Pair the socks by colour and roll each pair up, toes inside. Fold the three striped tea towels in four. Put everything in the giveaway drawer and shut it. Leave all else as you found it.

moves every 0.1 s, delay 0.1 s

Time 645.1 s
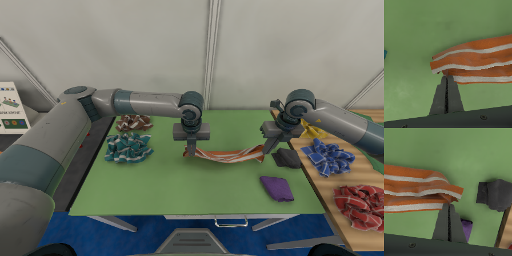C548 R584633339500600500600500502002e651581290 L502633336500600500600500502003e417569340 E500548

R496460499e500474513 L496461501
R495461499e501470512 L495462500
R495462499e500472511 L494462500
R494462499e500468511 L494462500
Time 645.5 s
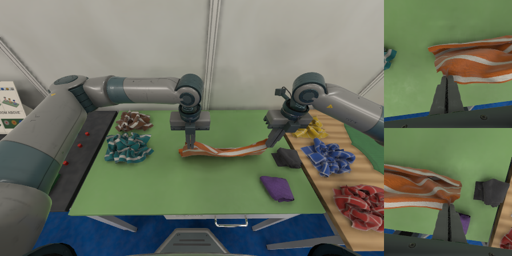C548 R582619339500600500600500502002e652570295 L501619337500600500600500502003e416559341 E500548

R494463499e500468510 L493462501
R493462499e499467510 L493463501
R493462499e496467511 L493463501
R492462498e496467510 L492463500
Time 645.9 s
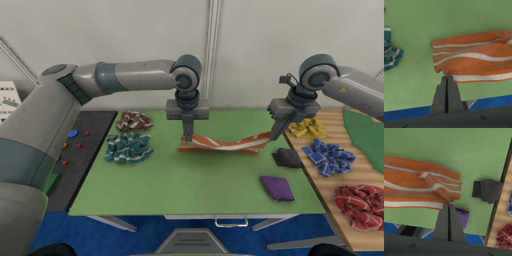C548 R581607339500600500600500502002e651560298 L499607338500600500600500502003e415552341 E500548

R492462498e496468508 L492463499e492466497
R492462498e496470510 L491462499e491458495
R491462499e494470508 L491462499e493461495
R491462499e492468509 L491462499e494470495
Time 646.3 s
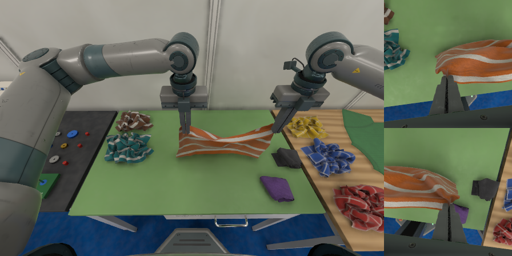C548 R578595339500600499600500502002e650550300 L496595338500600500600500502003e413540339 E500548

R490462499e493467507 L491462500e494475495
R491464499e492466506 L491464500
R493473499 L493474499
hold
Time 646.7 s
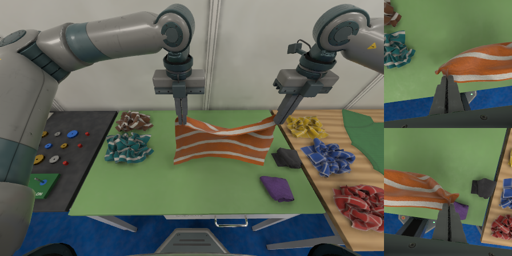C548 R576584339500600499600500502002e648539302 L494584338500600500600500502003e411532338 E500548

hold
L499498499
hold
hold
